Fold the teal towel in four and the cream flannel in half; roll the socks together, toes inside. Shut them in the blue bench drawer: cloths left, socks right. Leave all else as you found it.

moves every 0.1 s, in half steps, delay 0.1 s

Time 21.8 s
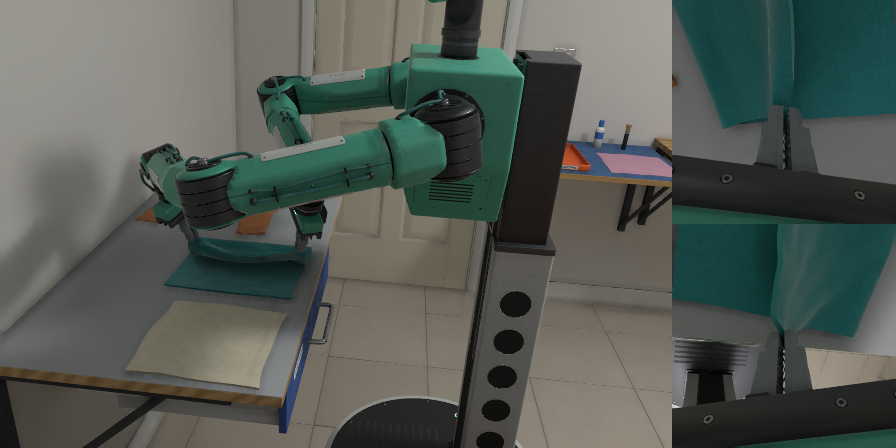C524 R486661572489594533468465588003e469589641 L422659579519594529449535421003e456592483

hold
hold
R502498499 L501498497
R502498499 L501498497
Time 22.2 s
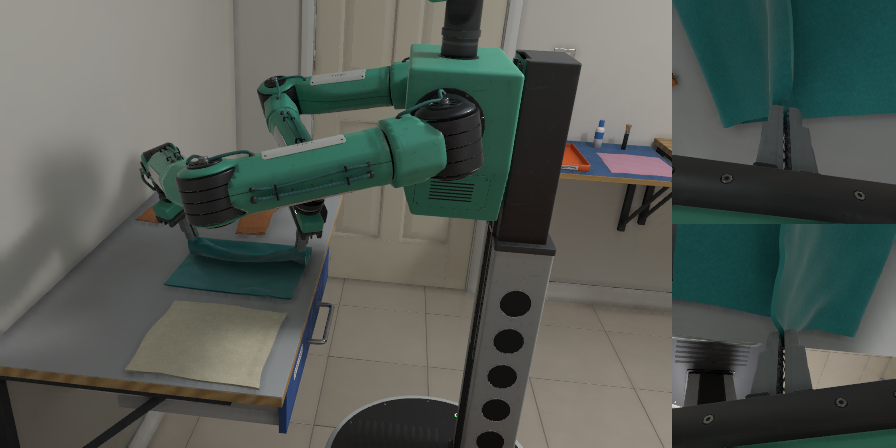C524 R486660572489594532468466588003e469589641 L422659580518594529449534421003e456592483

L501498497
hold
hold
hold
R492516477501490502500 L492516477502502499500
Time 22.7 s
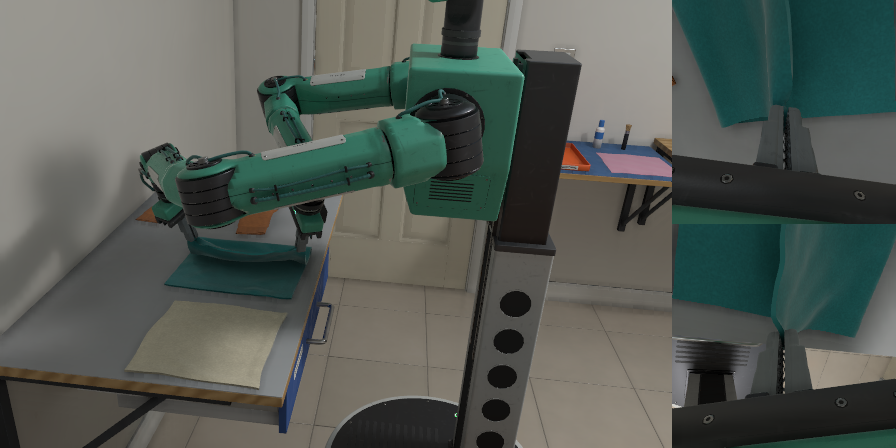C524 R486660572489594532468466588003e469589641 L422659579518594529449534421003e456592483

R482534452504482502500 L483534453
R479542437504480502500 L479542437503502498500
R479540437504480502500 L480540438503504498500
R483540446501482502500 L482540447e511518481
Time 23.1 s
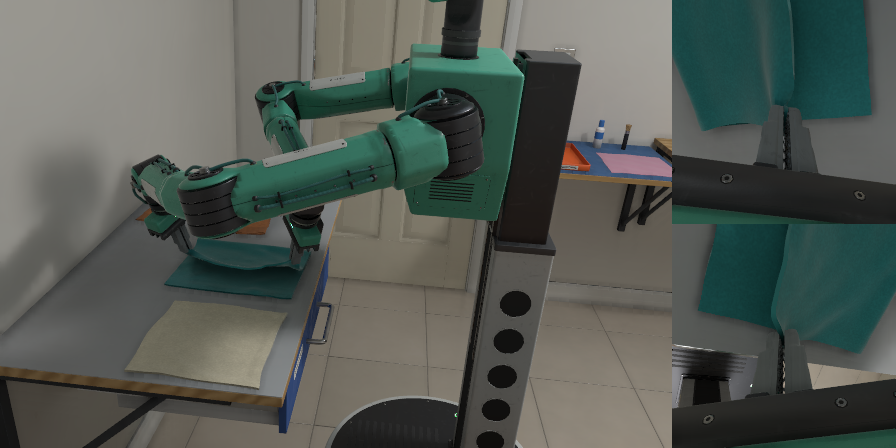C524 R482666564485593533460464584003e468591632 L419665571520593530448536422003e458595478

R485538457501486502500 L487540458502502499500e508516487
R492538470 L493538468
R497536478 L498534479
R501522490 L499520488
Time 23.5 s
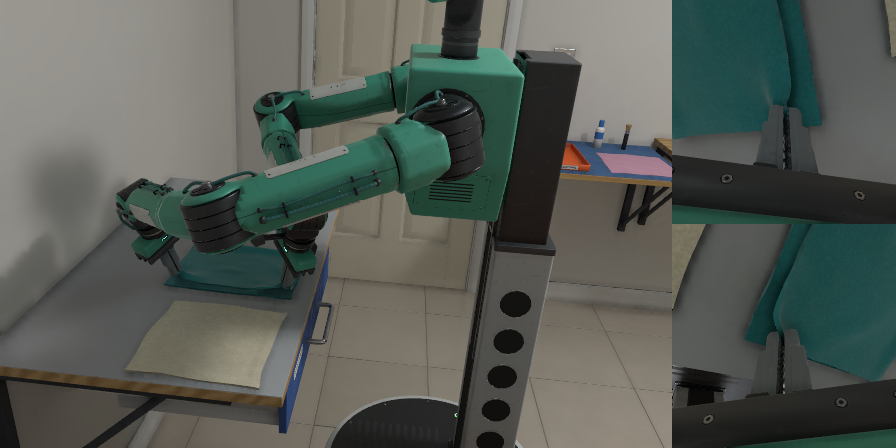C524 R479675554481593533452462579003e469596621 L415674562522593531447538424003e460599474

hold
R501498502498498501500
hold
hold
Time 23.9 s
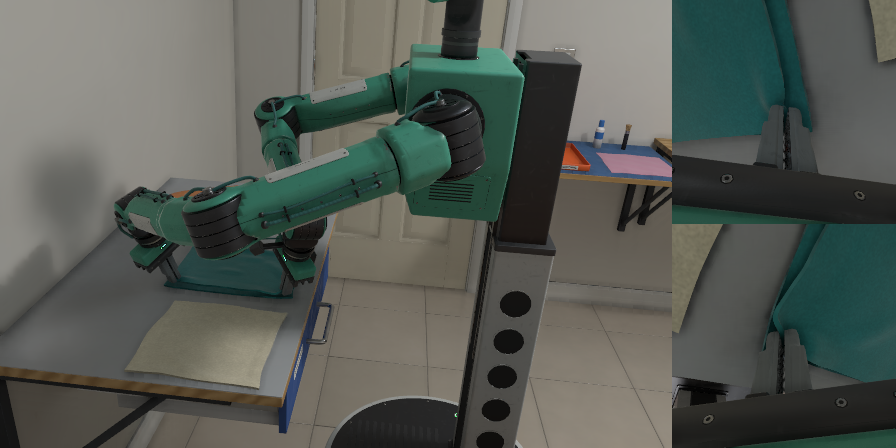C524 R479678553481593532452462579003e470598620 L415676560522593531447538424003e460601474

hold
L502500503
R502498503
hold
L504498502
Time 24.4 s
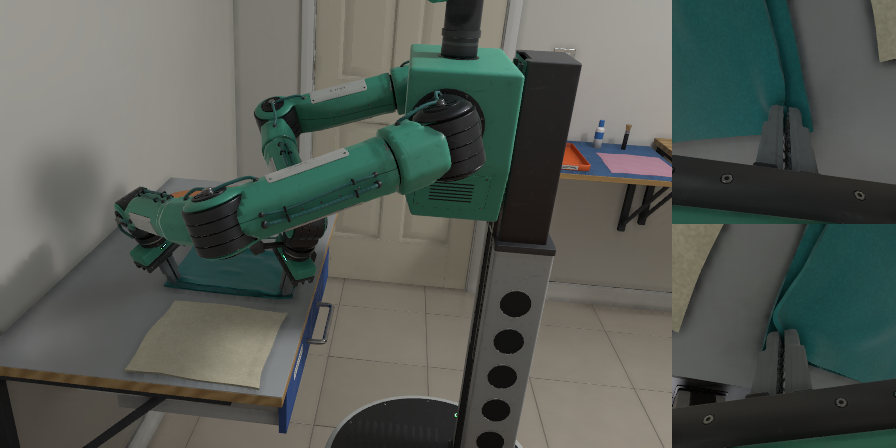C524 R479678553480593532452462579003e470597620 L415677560522593531447538424003e460601474

hold
hold
R504494499500500500510 L500494500500500500510
R505490497500500500522 L498490497500500500522
R507486493 L496486493
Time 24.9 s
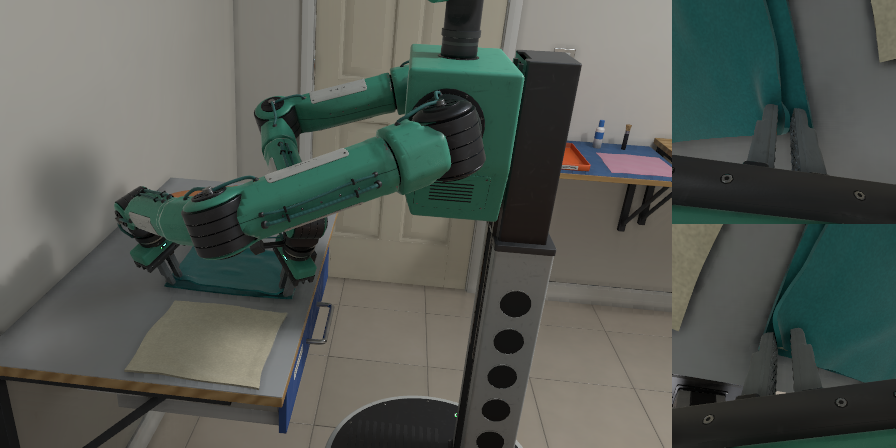C524 R479677553480593532452462579023e470597620 L415676560522593531447538424022e460601474

R508482490500500500508 L495482489500500500508
R510472486e497484485 L493472486
R512462485500500500507 L490460485498500501507
R506450491 L491450487
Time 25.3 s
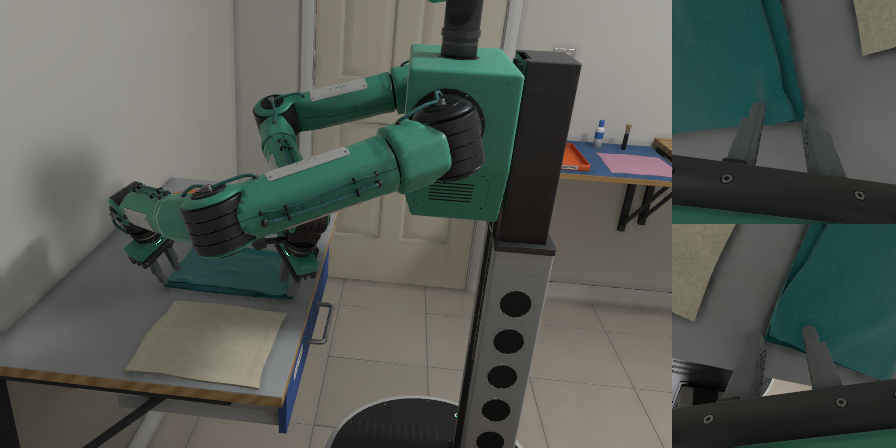C524 R480673550481593532452462579040e469596618 L413672557522593531447538424040e460599472

R494442506499498498500 L494446492497494499500
R474446529497488492500 L498454497491470494500e494470494
R453458548494478487504 L501470502481444489504e492468503
R439468563493472483500 L502482503475430488500e491474508
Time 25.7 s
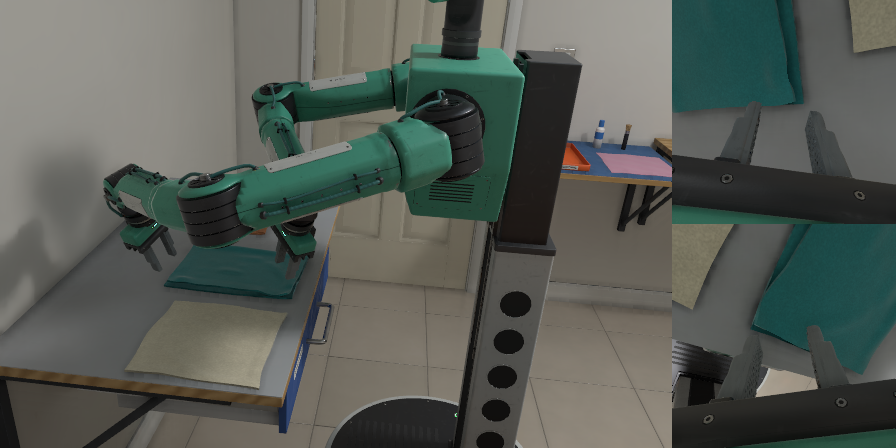C524 R477662552482594530446466577044e468589621 L412662555519594530460535415044e460593470

R433472569493470483500 L506490506474428486500e493482512
R431474573493470483500 L508494504476430485500e491482518
R429476574493470483504 L507494503476428485504
R428480575493472483500 L505492504475428488500
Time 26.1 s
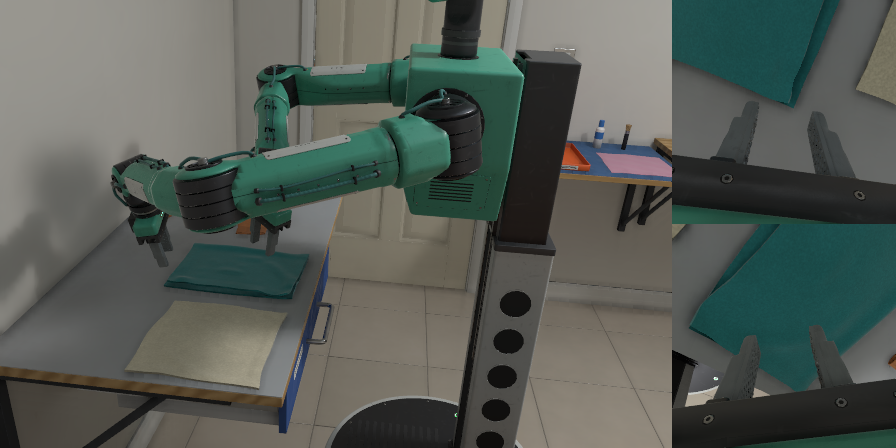C524 R463657567489597521427478564048e468582642 L412661556516596521511520403048e458588471

R429484574492472484500 L508494504475428488500
R428492575490470485500 L508494504477430491500e491484523
R428502575489468488500 L508496504481434496500e492484520
R426510573489470488500 L505496504480436499500e493486519
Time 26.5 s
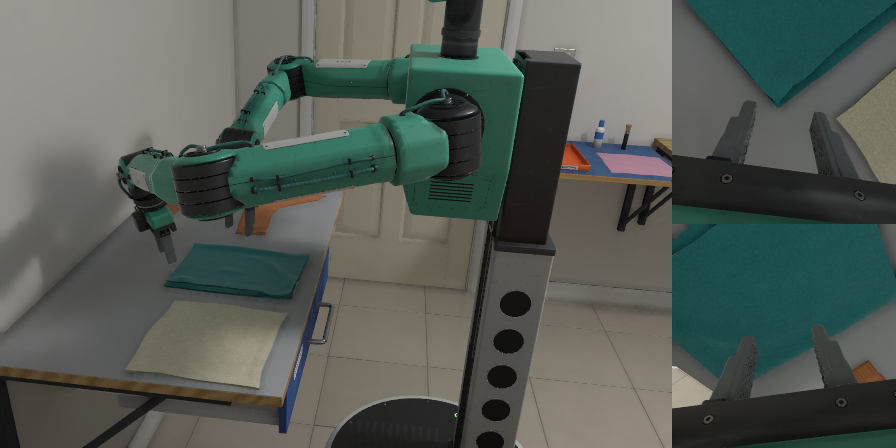C524 R447654583497599513413491548048e473579660 L413660557514598512559502419048e456585475

R426514573488470489500 L505496504480436499500
R428516572488470489500e519512535 L505496504483436500500
R429516574488468489500e515512526 L507496503483436500500
R431516573488468489500e511516517 L507496503483436500500
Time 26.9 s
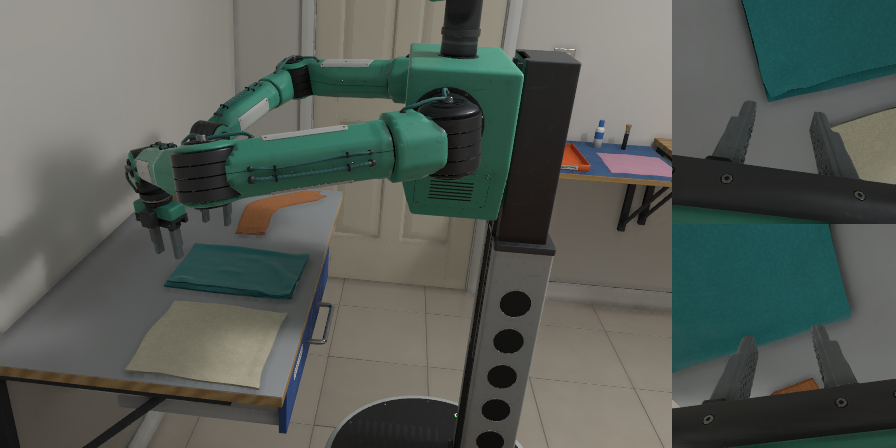C524 R432658598504600504404503529048e478580671 L414659558510599505589493454048e455582478

R433516569488470489500e503516505 L507496503483440500500
R457508543494482494500e501512497 L504496502490462499500
Re499510496 L504498499494484499500
hold
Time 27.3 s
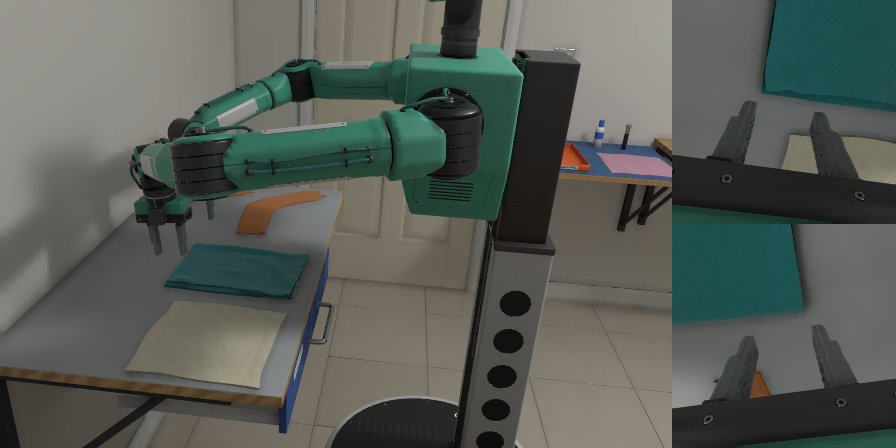C524 R420661610510599499401511512048e479583673 L414659558510599499599490488048e454580481

R505498497500500500500
hold
hold
hold
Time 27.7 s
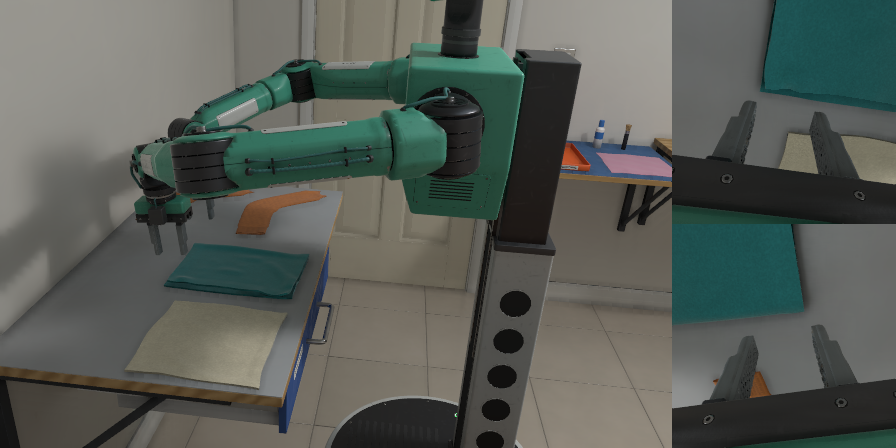C524 R421661610510599499401511512048e480583673 L415659558510599498599490489048e454579481

hold
R503496498 L503498498
R502496496
hold
hold
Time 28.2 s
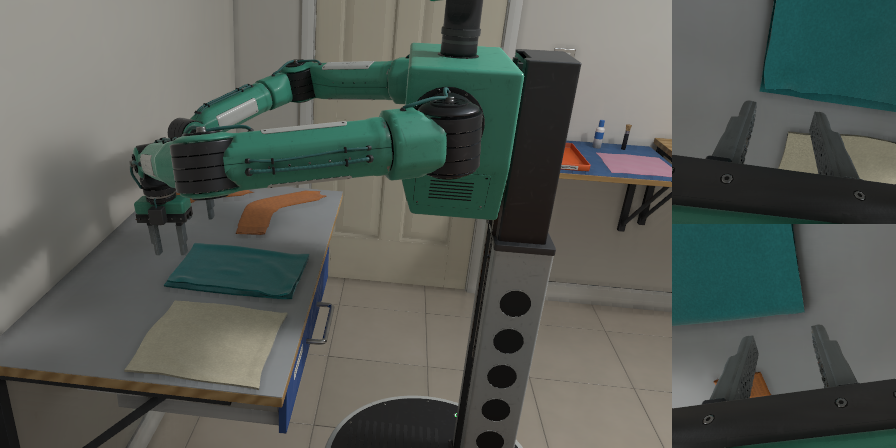C524 R421660609510599499401510512048e479583673 L415659558510599499599490489048e454580481

hold
R503528491 L503528505
R503558483 L505558511500502500500
R502572482e493538471 L506572513
R501566487e491530472 L504566509
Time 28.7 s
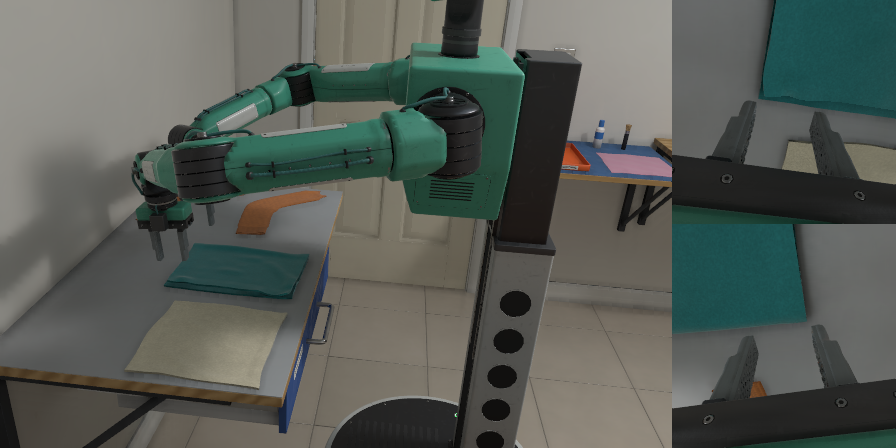C524 R421666608511599499401511512048e479587671 L415665559511599498599489488048e454583483

R502558489 L503558505e503532519
R504548492501502502500 L504548502e504526517
R503526498 L503526501e502516513
R503510501
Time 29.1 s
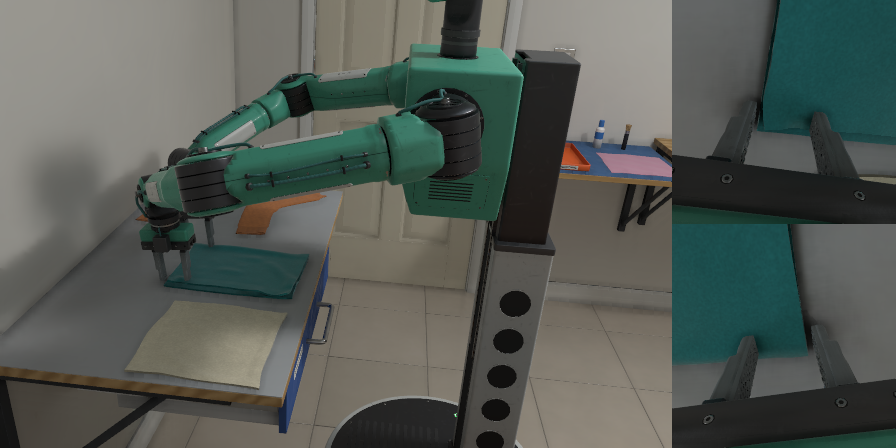C524 R421679606510599499401510512048e478592667 L415678561511599499599489488048e455590487

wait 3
R503502501 L502502499
L502504499
R503504501
hold
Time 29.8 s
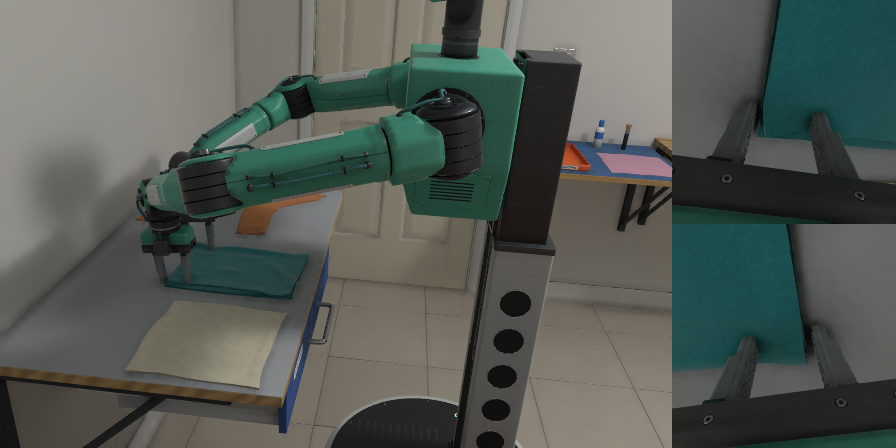C524 R421680605510599499401510513048e478593666 L415679561511599498599489488048e455591488

hold
R503504501500500500489 L503504501500500500490
R507504500 L507504500
R512502499500500500490 L513502498500500500490
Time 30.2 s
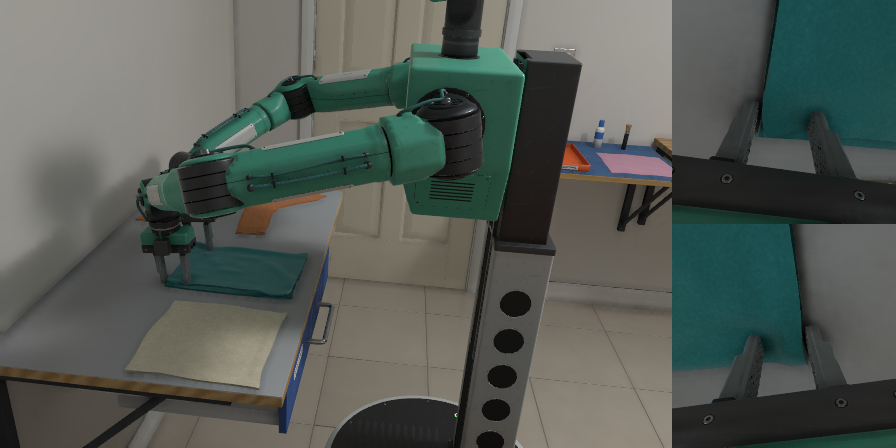C524 R421680605510599499401511513037e478593666 L416679561511599498599489488038e455591488

R513502498499500498500 L515502497502500499490
R514504500499500496490 L515502497501500497490
R516502499500500493490 L515502497498500494490
R516502499498500489491 L515502497498500489490
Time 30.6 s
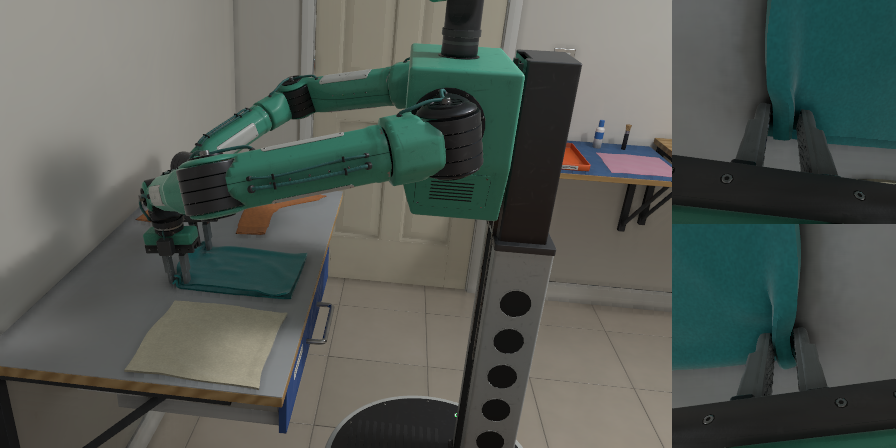C524 R423680605513599498402513513018e478593667 L418678561512599499598488488019e455591486

R516502499499500488491 L517502496498500487491
R516502499499500488493 L515502497499500488492
R512502499500500493493 L512502497498500494494
R507502500501500497494 L507502496499500498495
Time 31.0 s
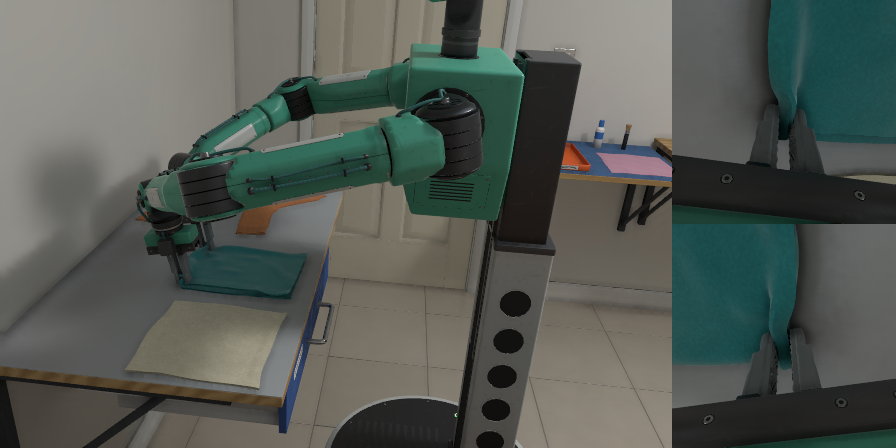C524 R426680605520598497403520513012e478594666 L420678561520598498597480488009e455592487

R506502501500500500494
R504502499500500500494
R503502501
R507490500501500502500 L507492496499500503500
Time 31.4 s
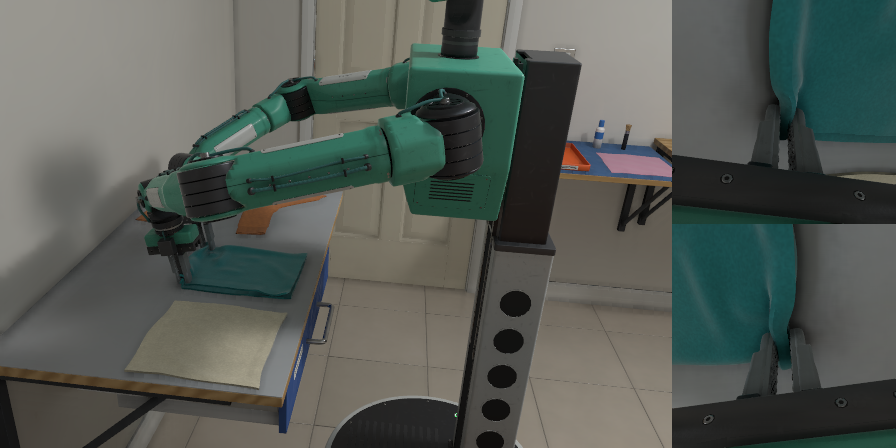C524 R426680605520598497403521513012e478594666 L421678560520598498597480488008e455592487

R519456499502498513500 L518460495501500512500
R531424499503498522500 L530426494502500521500
R545410496502500525500e517444554 L544410494503500522500e501436448
R557418495502500521500e518450545 L555418492503500522500
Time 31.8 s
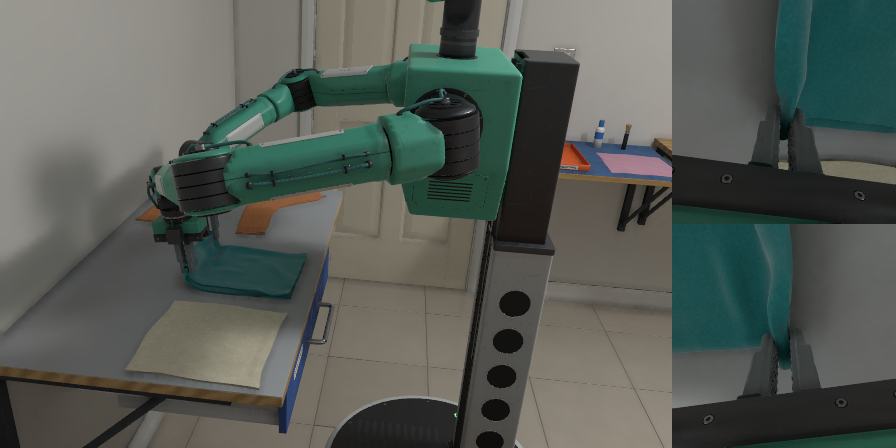C524 R430670604510600499401510512012e480589672 L425668560510599499599490488008e455586481

R568434493503500519500e520460540 L565432493502500521500
R575448490503500519500e520466537 L575448490501500519500
R584468489503500519500 L584468489502500518500
R589486489501500519500 L589484489503500519500
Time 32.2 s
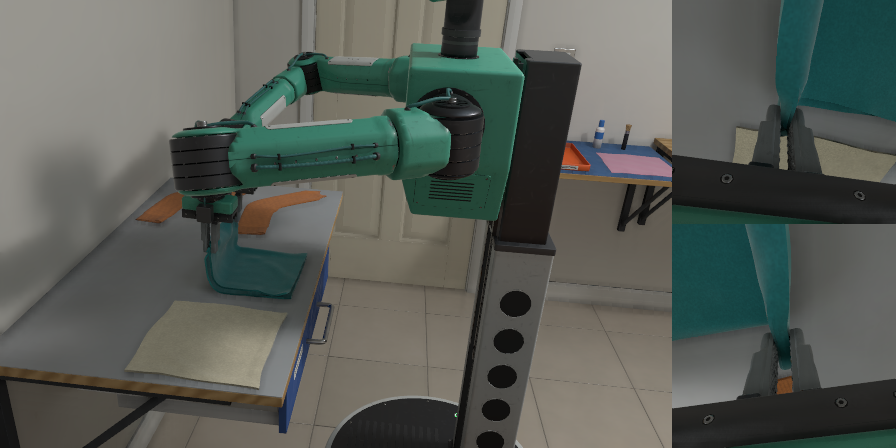C524 R444657602494600501401494512012e485579682 L439656558495600500599505488007e457575471

R590510490501500519500 L590508487502500521500
R587528490503500519500 L586528488502500521500
R582544489503500519500 L583544490502500518500
R572546488501500516500 L573544490503500515500
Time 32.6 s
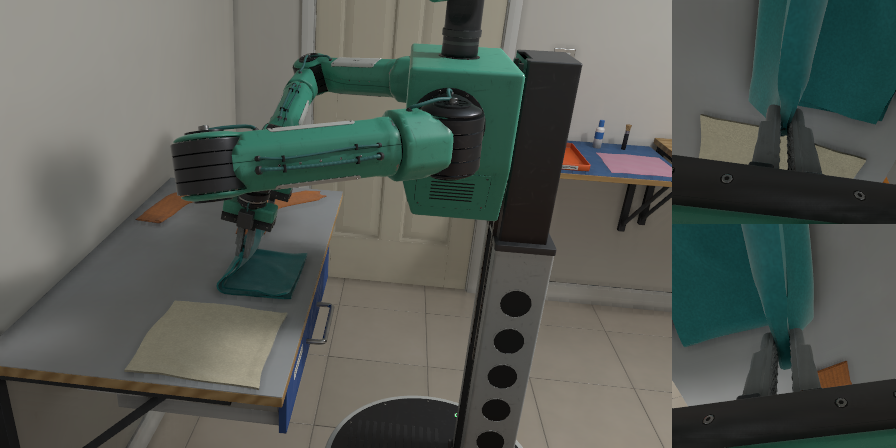C524 R462660600480598503403480512012e488581687 L457659555480598502597520488007e458575467

R542528494501500509500 L543526495501502509500
R516508499
L502500499
hold
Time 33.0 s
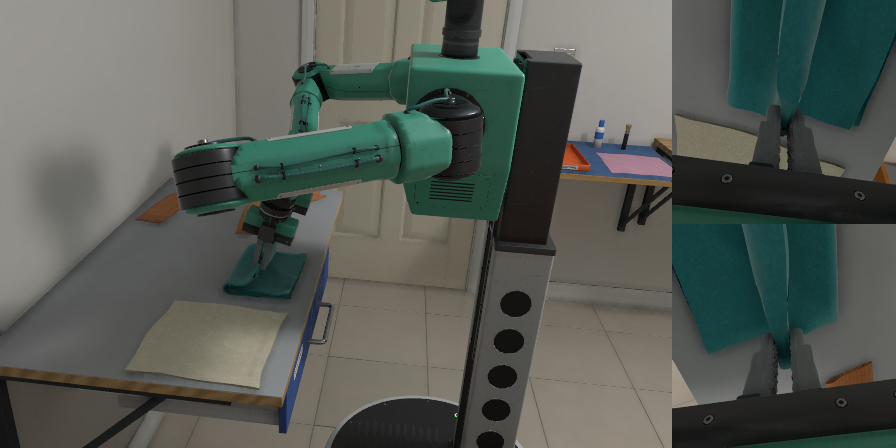C524 R470665599474597503404474512012e488587686 L464663555475597503596525488007e458581468

hold
hold
R500498500
hold
hold
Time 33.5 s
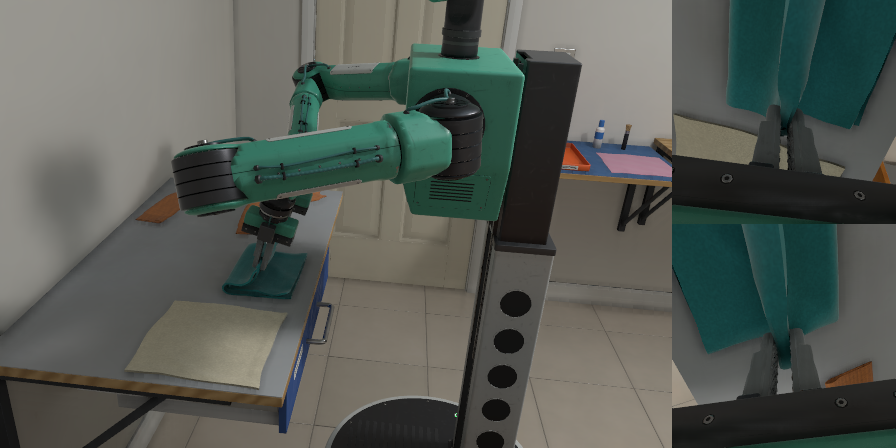C524 R469665599474597503404474512012e488587686 L464664554475597503596525488007e458581468

hold
R525512498501500509500 L525512495501500512500
R547526495502500518500e498528489 L548524492502500518500
R556532494502500518500 L557532491502500518500
R547532495502500513500 L545532492503500515500
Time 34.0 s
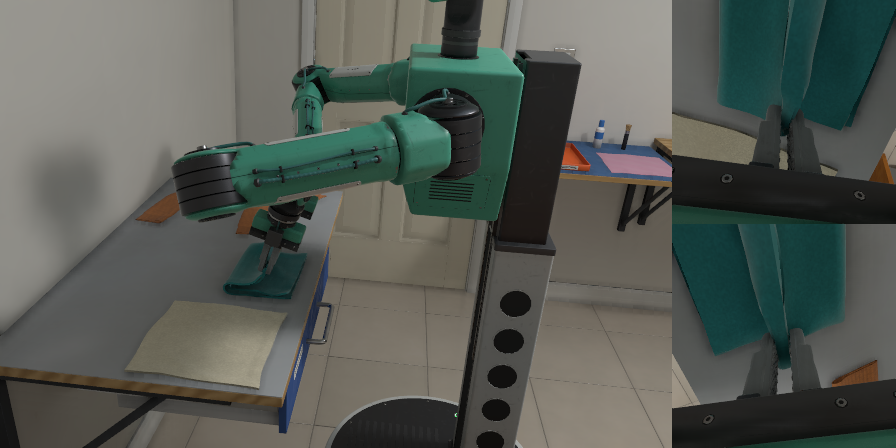C524 R474668599469595504406469512012e488590685 L468666554470595504594531488007e458584469

R534534497500500507500 L533536495501500509500e501534516
R524534496 L524534496
R513520498 L512520497
hold
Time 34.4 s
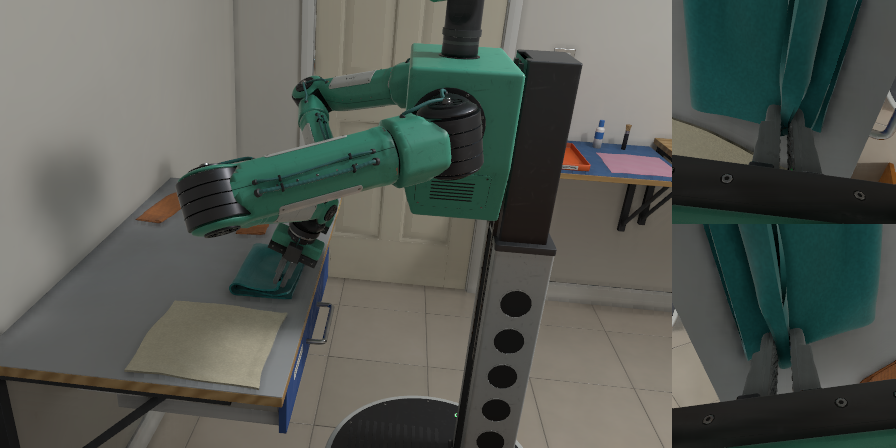C524 R481675598463593504408462511012e489597683 L475673553463593505592537488007e459591472

hold
hold
R503496501500500500510 L504496499500500500506
R507492500500500500513 L507492500500500500518
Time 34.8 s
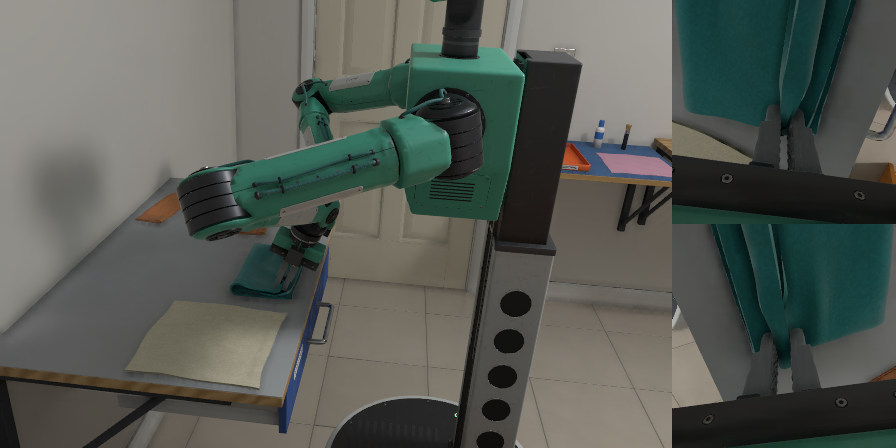C524 R482676598463593504408463511012e489598682 L476674552463593505592537488010e459592472

R512486499 L512486499
R515482497500500500508 L515482497500500500507
R519474497 L519472497
R521462495500500500507 L521462495500500500508
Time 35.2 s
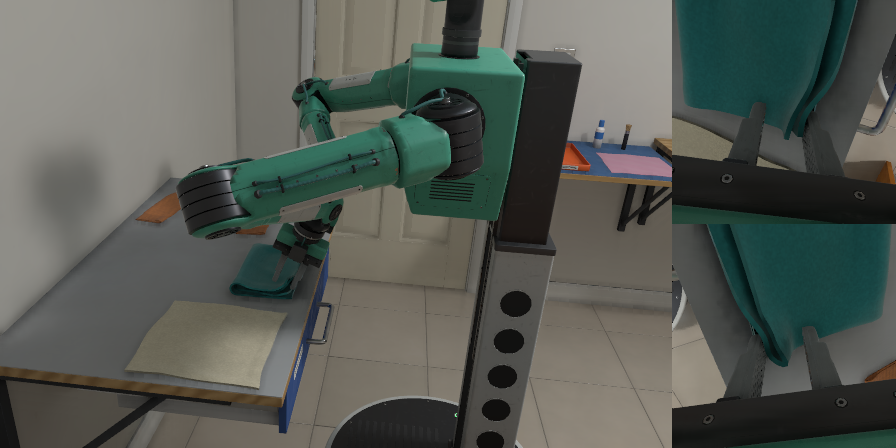C524 R484673598463593504408463511033e489597683 L478672552464593505592537488032e459591472

R513450491 L513450491
R502444484502500499500e479468483 L501442480
R482450469501500494500 L477448462499500496500
R460460455501500490500 L458460444498500489500e526434417
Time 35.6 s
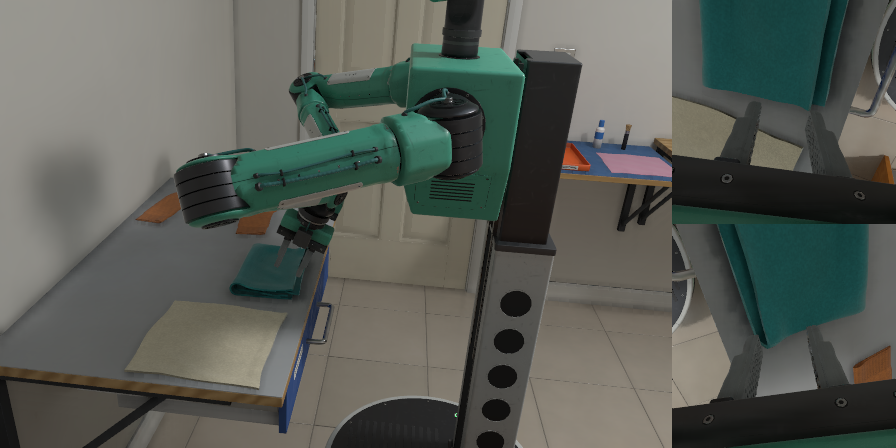C524 R485663595464593504408463511040e487594681 L480661549464593505592537488040e458586469

R445470443498500487500 L442470431498500487500
R437476439498500487500 L434474424498500487500
R434480438498500487500 L430476421498500487500
R434480438498500487500 L429476423498498487500
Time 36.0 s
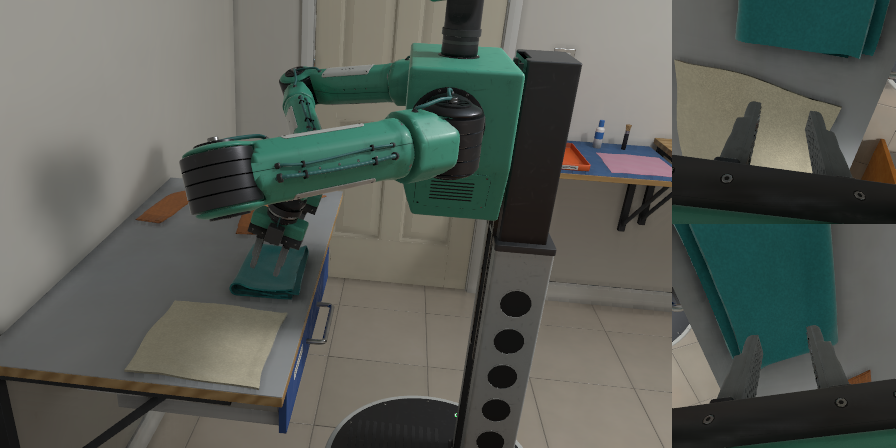C524 R473657584473596504405472512040e480588673 L467655535473596503595527487040e466574449

R433480439498500489500 L429480423498498487500
R433482439498500489497 L430482421498500489497
R434490438497500488497 L431488423498500489500
R434496438498500487500 L430496421497500488500e534486468
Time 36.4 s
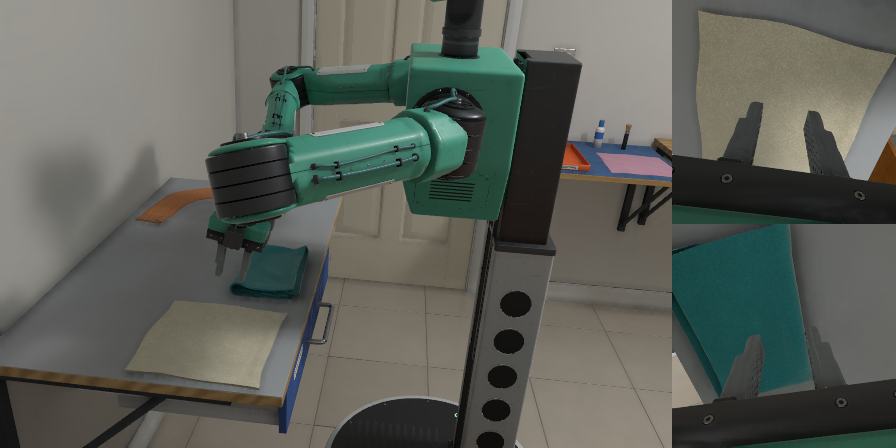C524 R459654571482598503403481512037e474586662 L452651518482598502598518488037e479567433

R434506441498500487500e480504434 L430506424498500487500e525492476
R433512439497500488500 L429512423498500487500e518500483
R433516439497500488500 L430518421497500488500e509506492
R434518438498500489500 L431520423497500488500e500508500
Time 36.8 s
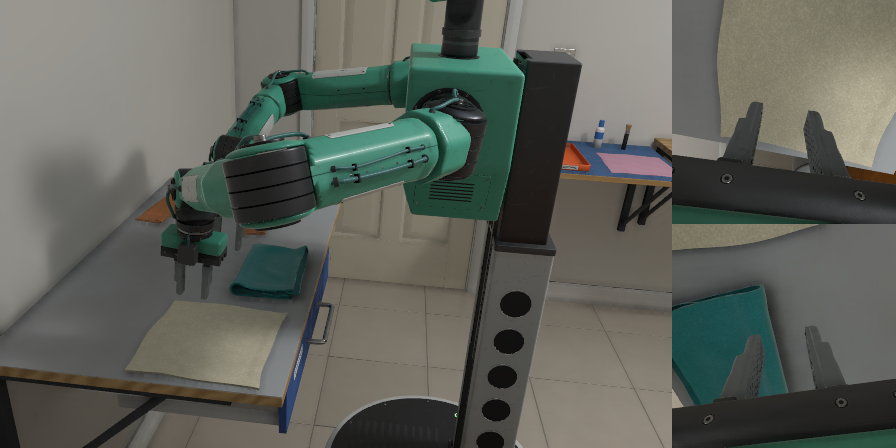C524 R444655557492600501401492512037e470587648 L437653502492600501599508487037e485566427

R434516438498500489500 L431520423497500488500e495512503
R434516438498500489500 L430518421498500489500e486512512
R434518441498500489500 L431518423498500489500e481508518
R439518445498500489500 L436518430498500489500
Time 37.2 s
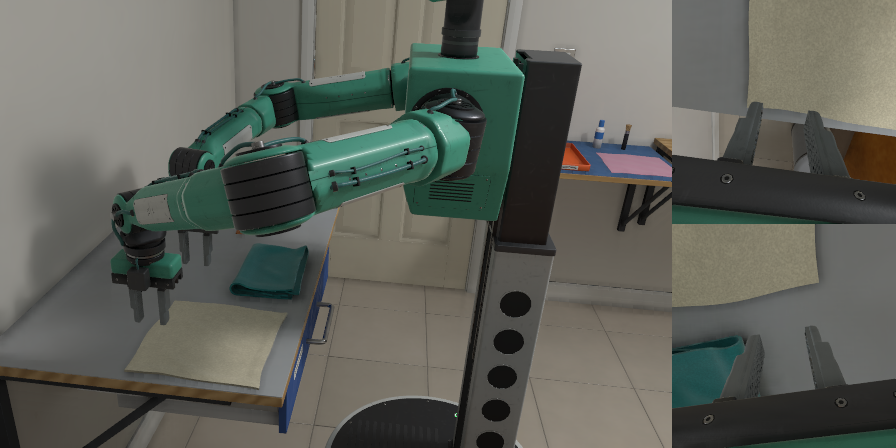C524 R430659544501600500401501512037e468590630 L422658485501600500599499487037e485567427

R462508465498500494500 L461508456497500492500
R487500487 L487500485
hold
hold
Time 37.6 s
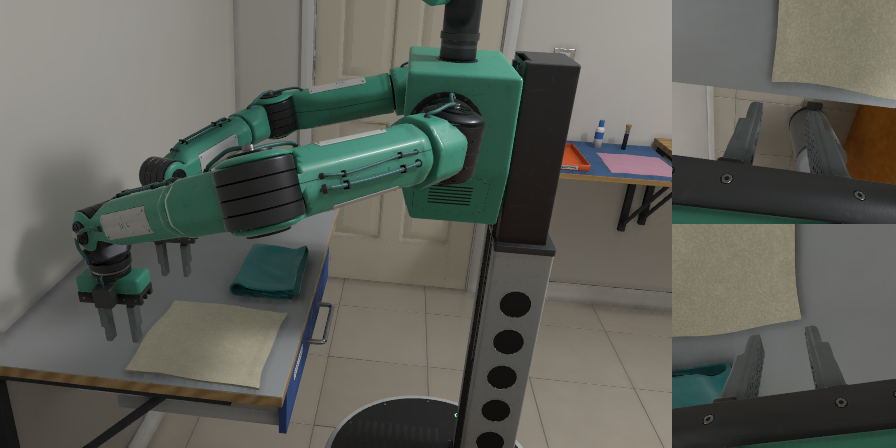C524 R423661538506600499401506512037e469593616 L415660477506600499599493487037e482569429

hold
hold
R501500502 L499500503
hold
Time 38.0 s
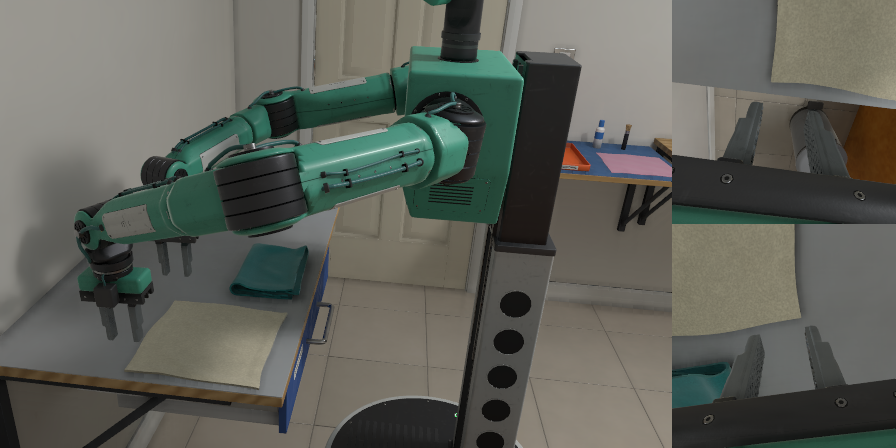C524 R423661538505600499401505512037e469593617 L415660477506600499599494487037e482569429

R502498503
hold
hold
R501528497e507512478 L505528511e486508514
R498558494500498500500e512526468 L508556523500498500500e477520523
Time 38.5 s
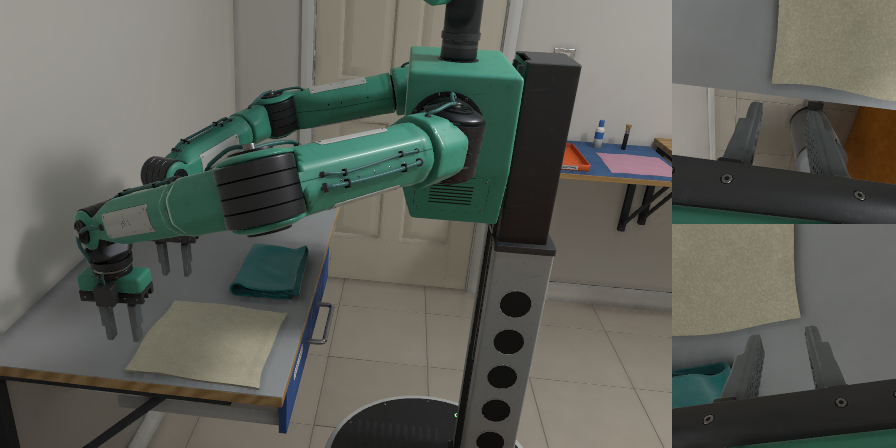C524 R422661538505600499401505512037e469593617 L415660478506600499599494487037e482569429

R500570493 L508570526500496500500e476530526
R499564496500498500500 L506566520e480532523
R501556497 L507556514
R503548498 L507548507
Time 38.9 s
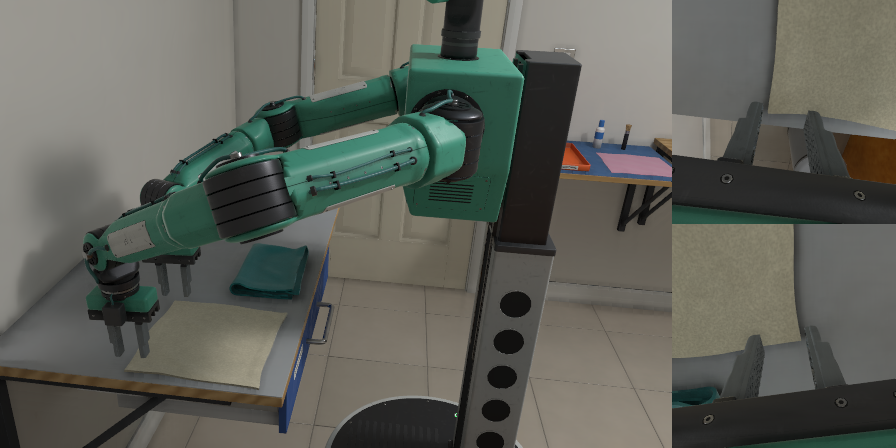C524 R422675537506600500401506511037e471599612 L415673482506600499599494489037e478574434

R503528501 L505528504
R501508502 L502508503
hold
hold
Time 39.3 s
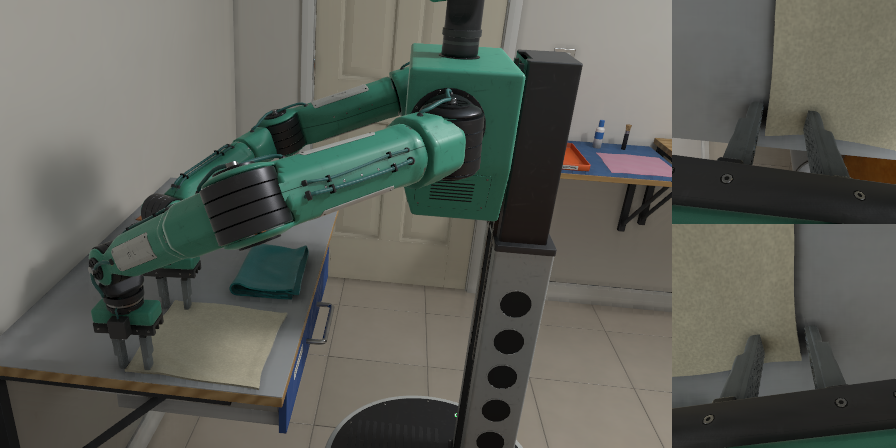C524 R422681536506600500401506511037e472602609 L416679483506600499599494489037e476577435

hold
L501502502
R503502501
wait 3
R504502502498500501492 L503502501501500502492
R508502502 L507502500
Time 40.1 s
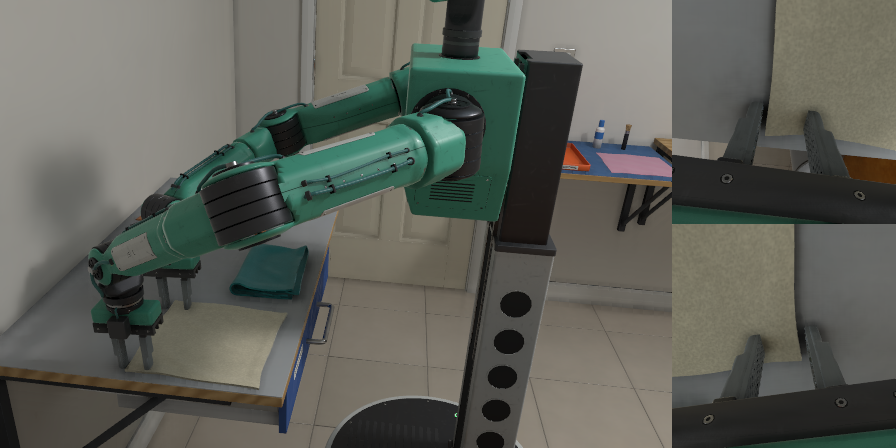C524 R422681536506600500401506511037e473602609 L416679483506600499599494489037e476577436

R513502501501500502485 L512502499500500500484
R513502501501500502500 L514502500
R513502501500500500490 L514502500500500500490
R513502501499500496500 L516502499499500498500
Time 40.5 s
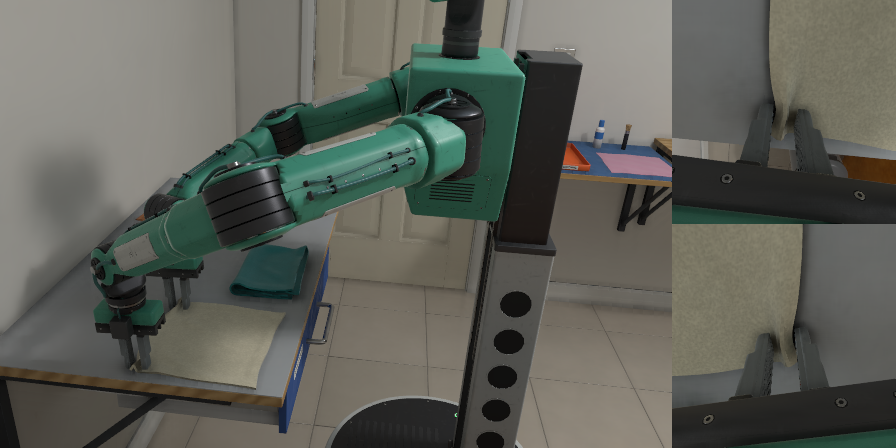C524 R423681536505600500401505511020e472602610 L417679483506600499599494489020e477577435

R513502501499500496495 L513502498499500496495
R513502501499500496495 L514502500498500494495
R511502502 L512502499
L509502499
